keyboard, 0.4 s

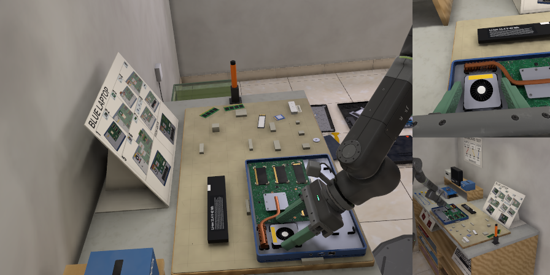R 104 677 635, -76 65 0, 0 0 100, 67. Base. Camera 724, -5 55 83, 100 10 0

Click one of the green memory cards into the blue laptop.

> r5 w3 x3
